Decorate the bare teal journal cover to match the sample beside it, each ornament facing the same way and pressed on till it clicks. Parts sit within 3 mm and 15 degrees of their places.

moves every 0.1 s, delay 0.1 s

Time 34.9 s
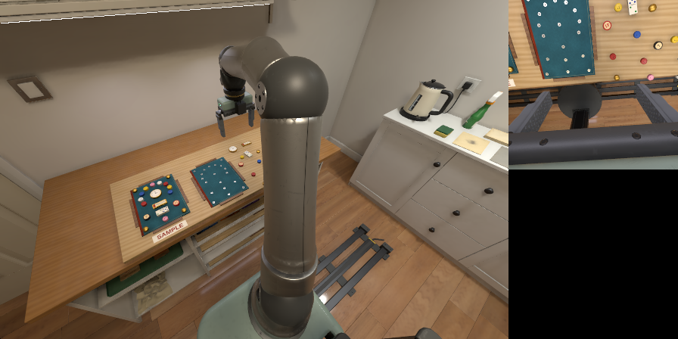C546 R484604397500600500584500555110e512533312

hold
R494501495
R484502488
R472504479
R461505472
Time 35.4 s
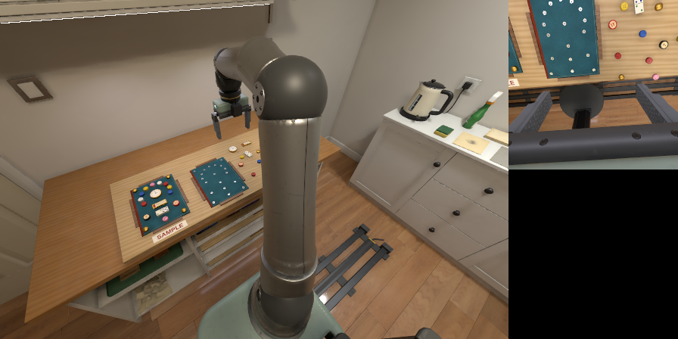C546 R479605394500600500584500555110e511532310

R454506466
R451507463
R450507463
R449507463
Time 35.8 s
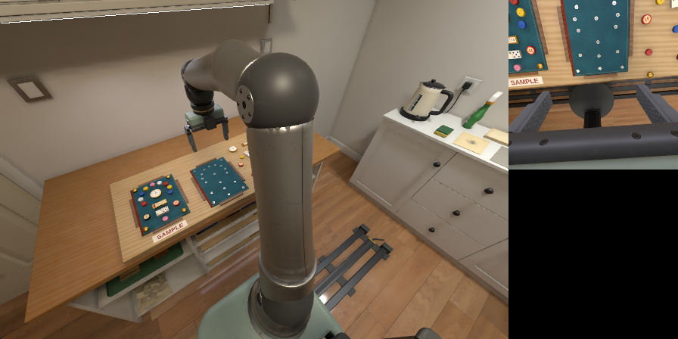C546 R458608378500600500584500555110e506530304

R449507462
R449507462
R450507462
R450507462
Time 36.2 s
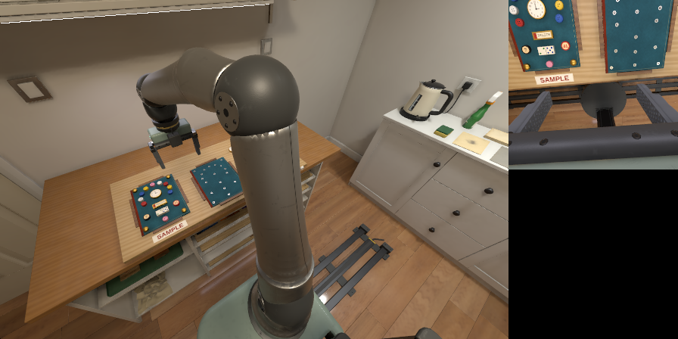C546 R435611362500600500584499555110e500530301

R451507464
R453507466
R460505471
R471504478e486506506
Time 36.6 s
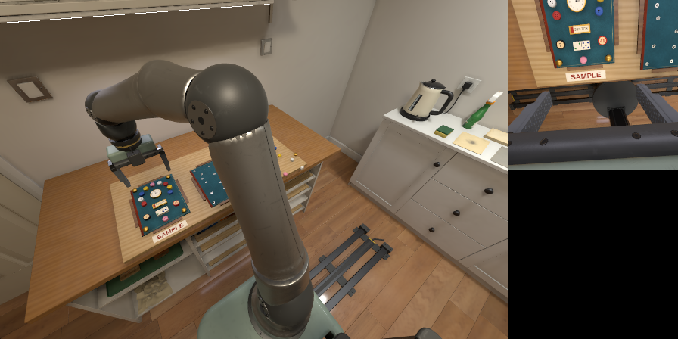C546 R414614346500600500584500555110e491532302

R483502487
R494501495
R499500499
hold
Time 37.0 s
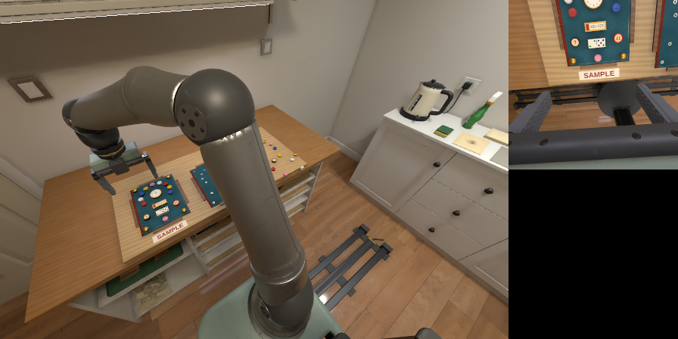C546 R408615341500600500584500555110e487534304

hold
hold
R510501506
R521501512
R534501518
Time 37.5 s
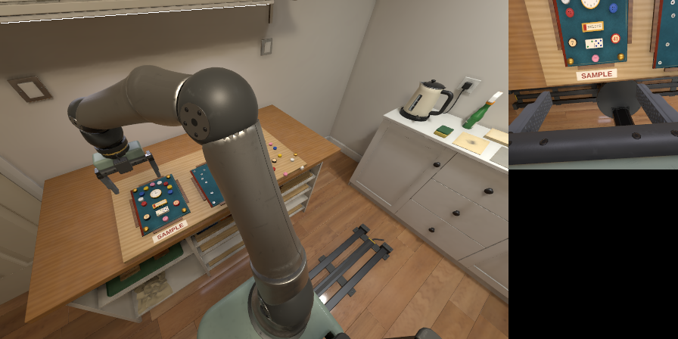C546 R411615343500600500584500555110e488534303

R542503523499500500500
R548503526
R550503528
R551503528
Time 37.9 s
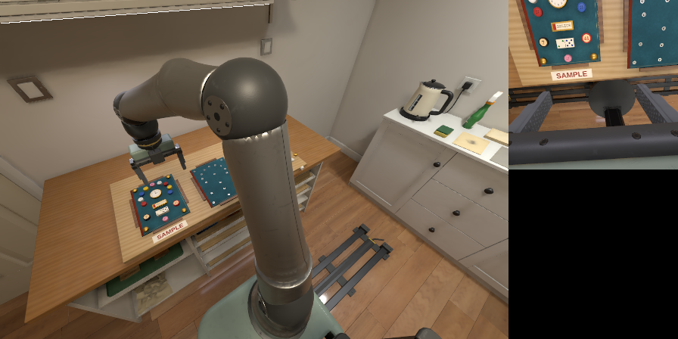C546 R427616352500600499584501555110e497530301

R551504528
R551504528
R551503528
R549503527
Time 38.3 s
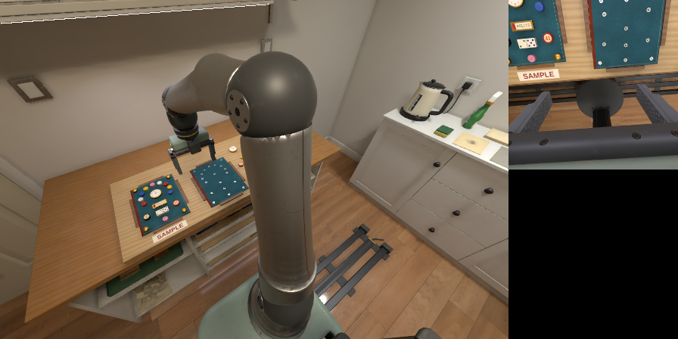C546 R453618366500600499583501555110e504528299

R545503524
R536503519
R526502514
R513501508
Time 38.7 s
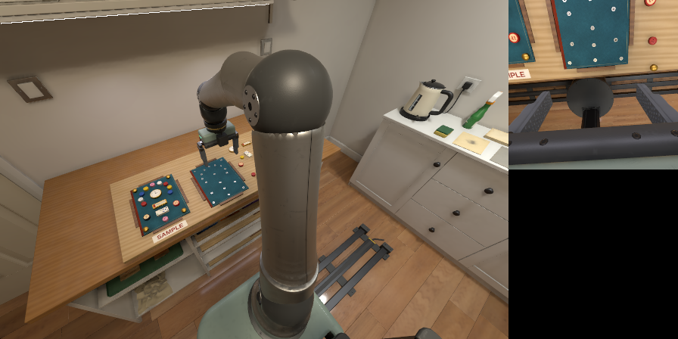C546 R471619375500600499583501555110e508528300

hold
R500500500
hold
R501499500
R508495504501500500500
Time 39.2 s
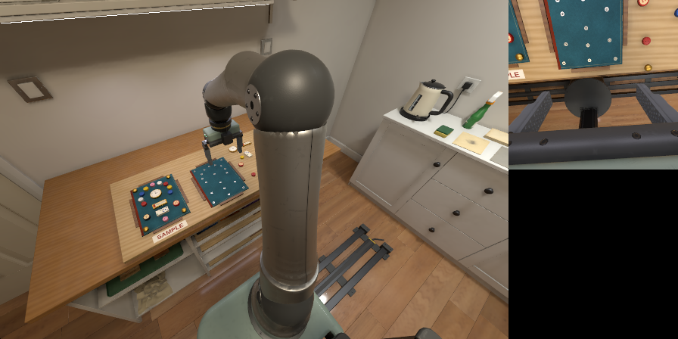C546 R473620377500600499583500555110e509528300

R517489510
R528482515
R536478519
R541475521
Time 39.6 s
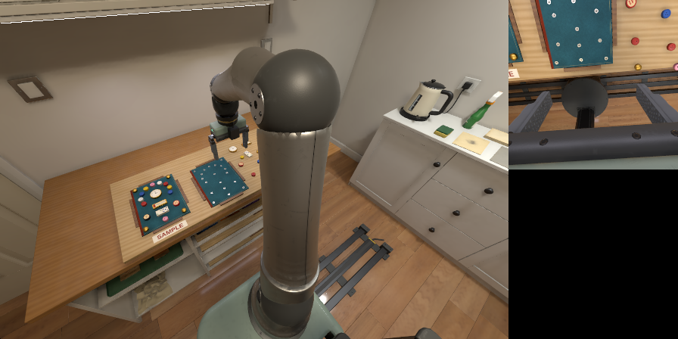C546 R481615380500600500583500555110e511528300

R542474522
R543473522
R543473522
R543474523e513506514
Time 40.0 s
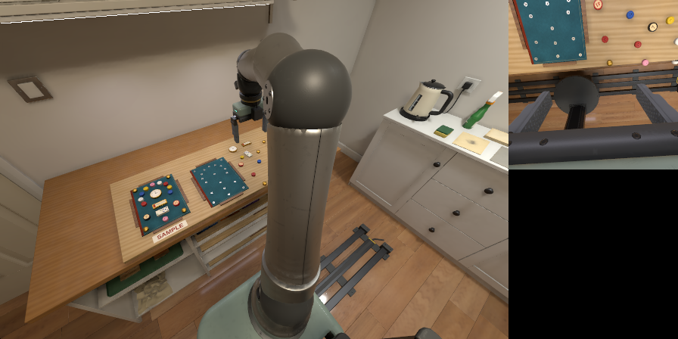C546 R500603390500600500583500555110e515529302

R543474523e514507517
R542475522e513508518
R537477520
R530482516
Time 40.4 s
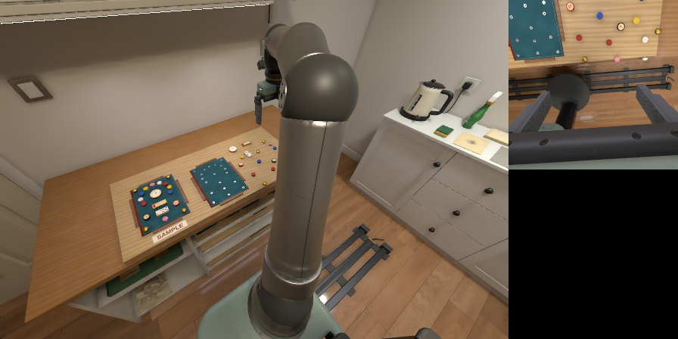C546 R519591400500600500583500555110e520532309

R522487511
R511493505
hold
hold
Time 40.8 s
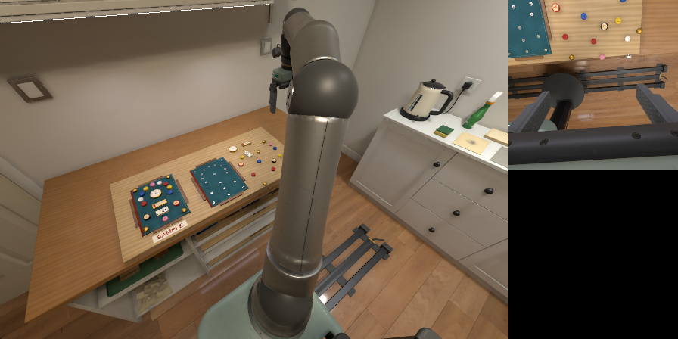C546 R529585405500600500584500555110e524535315

hold
hold
R500500501 B500497500
B500487500
B500472500
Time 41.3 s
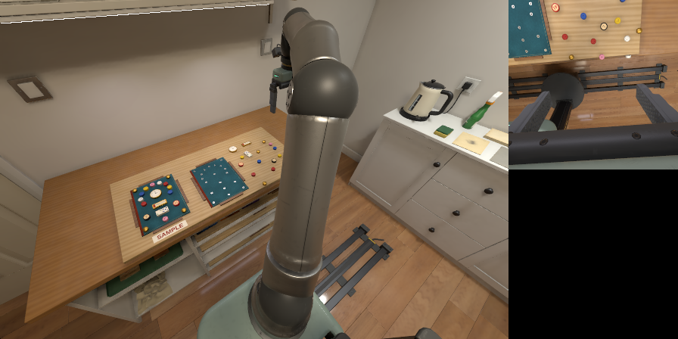C546 R529585405500600500584500555110e524535315

B500459500
B500450500
B500444500
B500441500
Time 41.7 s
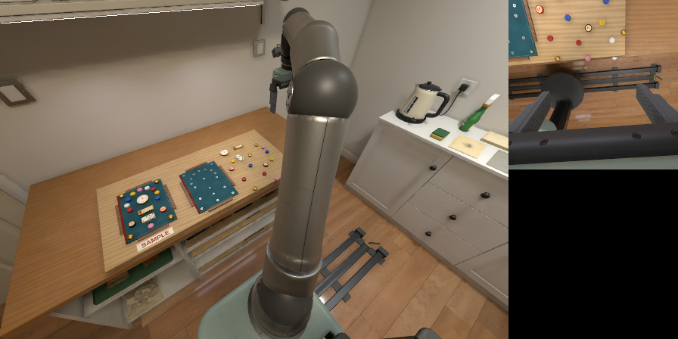C546 R529585405500600500584500555110e524535315

B500443500
B500449500
B501458500
R499500499 B501470500
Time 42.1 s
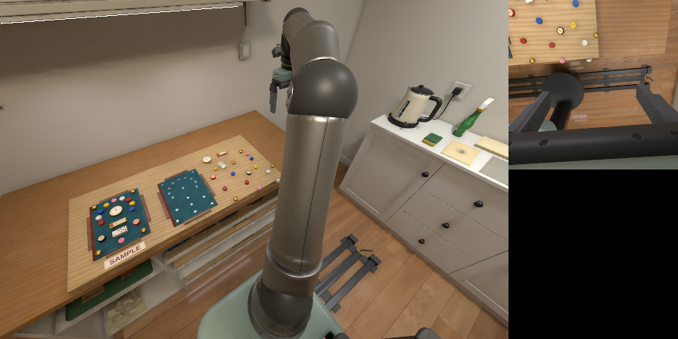C546 R529585405500600500584500555110e523535315

B499484500
hold
hold
hold
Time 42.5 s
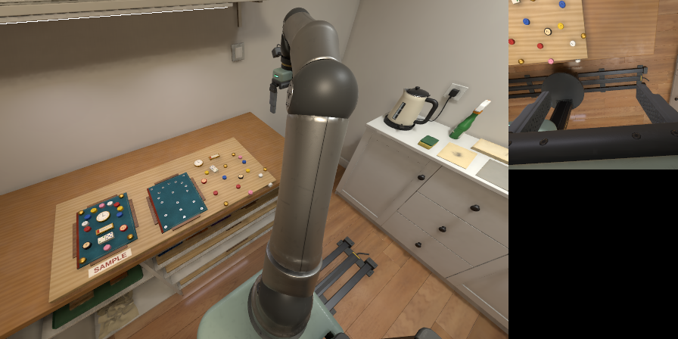C546 R529585405500600500584500555110e523535315

hold
hold
hold
R499512497500500500460
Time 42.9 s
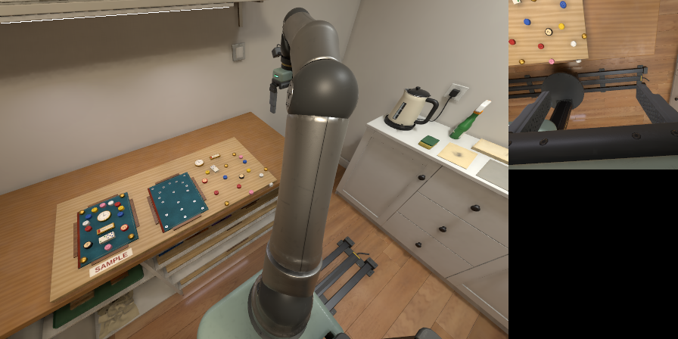C546 R529585405500600500584500555110e524535315

R497526494500500500460
R496540492500500500460
R495550490500500500462
R494557488
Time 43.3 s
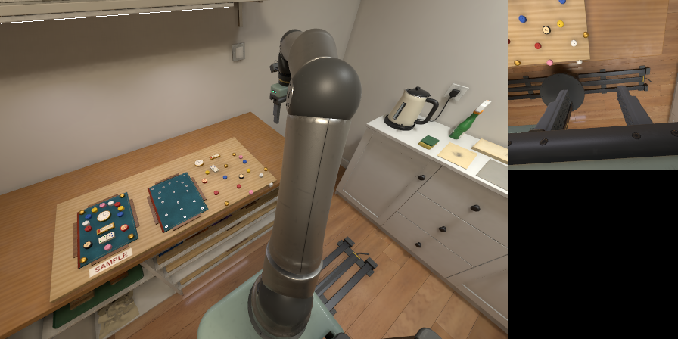C546 R527599402500600500584500555048e523533312

R494559487
R494561487
R494561487
R494560487
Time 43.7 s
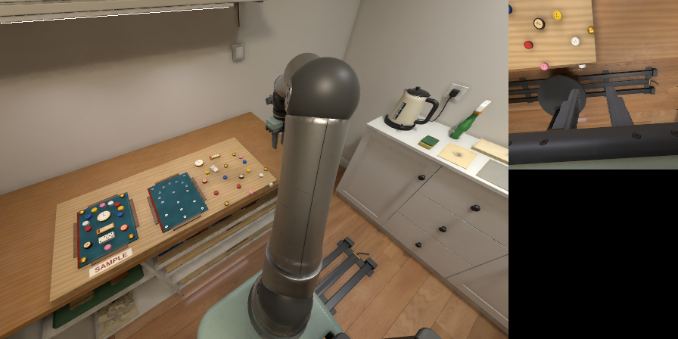C546 R524626396500600500583500555033e523533312

R494560487
R494558488
R495554488
R496545490
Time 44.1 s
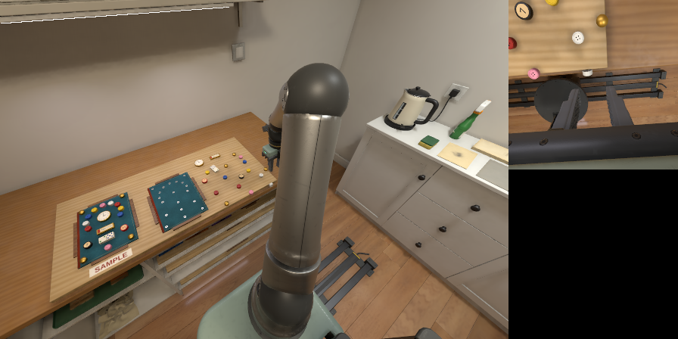C546 R522652391500600500583500555033e523537319

R497536493
R498524497
R500514499
R500506500
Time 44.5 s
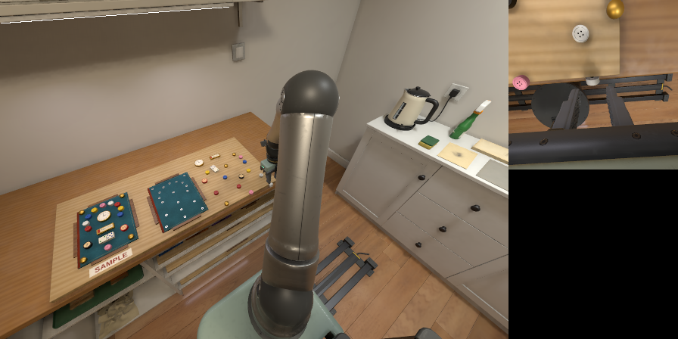C546 R521667388500600500583500555033e523542326

hold
hold
hold
R500503500500500500497
R501507500
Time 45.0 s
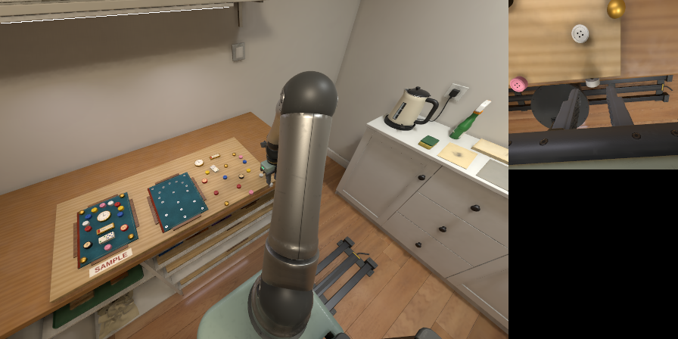C546 R521668388500600500583500555033e523542327

R501508500
R500508500
R499511500
R500514500
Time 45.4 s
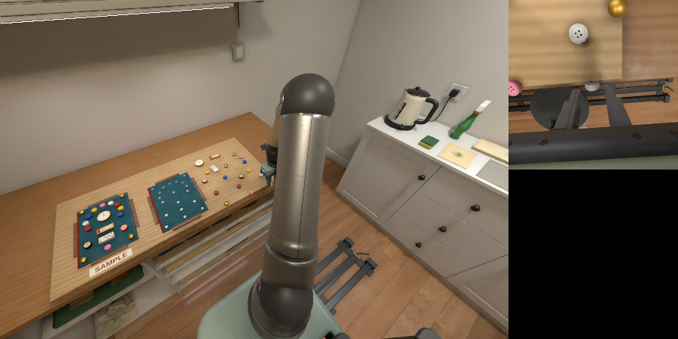C546 R521671388500600500583500555030e523544329

R500512500
R500508500
R500504500
hold
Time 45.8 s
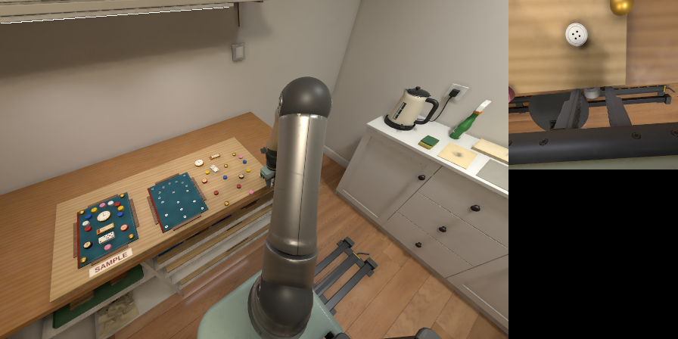C546 R521676388500600500583500555030e523546332

hold
R500500500500500500470
hold
hold
hold
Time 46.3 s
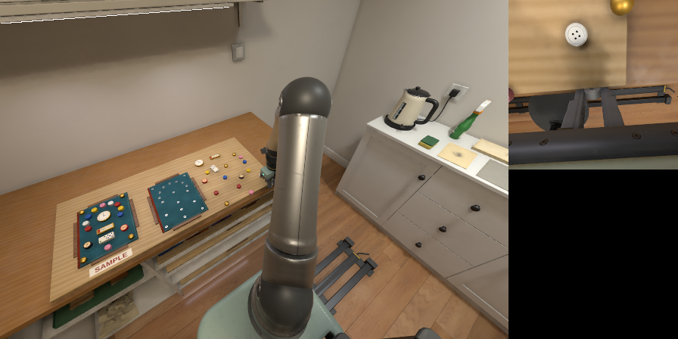C546 R521676388500600500583500555019e523547332

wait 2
R500480500e504490487
R499463500499500500500
R494472500494500497500
R485491503488500492500
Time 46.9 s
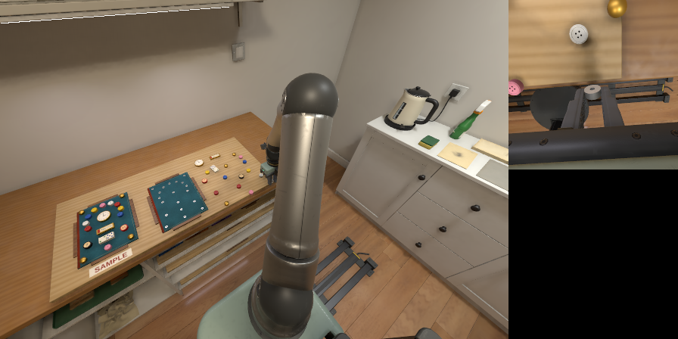C546 R521668388500600500584500555019e524543327

R475499505480500486500
R468499505474499482500
R464499506471499480500
R465499506472500481500
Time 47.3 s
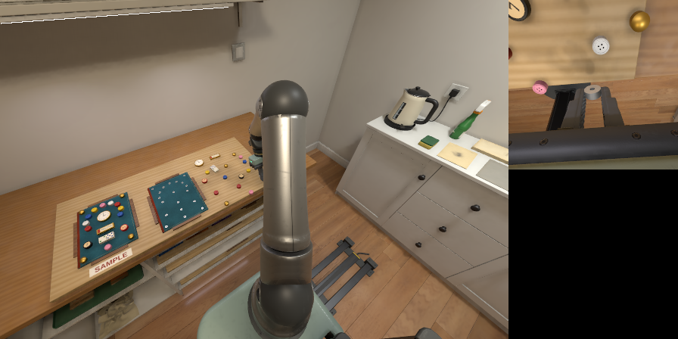C546 R511665390518594472583500555019e512552338

R472499505477500485500
R481502503484500489500
R491510501492500494500
R497517500
